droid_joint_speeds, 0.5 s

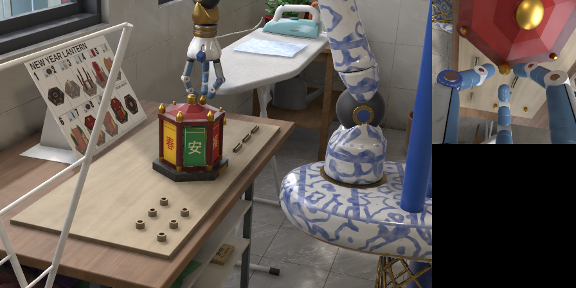R joints -3 13 -26 102 7 66 1, 455 -132 198, 0 1 -100, 90 -43 0, 29, tips 0 -23 146, 20 12 146, -20 12 147. Torso joints 465. Base. Camera 187 1442 671, 14 -92 -36, -99 -16 3

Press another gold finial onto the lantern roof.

[0.42, 0.25, -0.06, -0.17, 0.14, -0.06, -0.67, 0.79, 0.000, 0.000, 0.000, 0.000, 0.000, 0.000, 0.000, 0.000, 0.000, 0.000, 0.000, 0.000, 0.000]
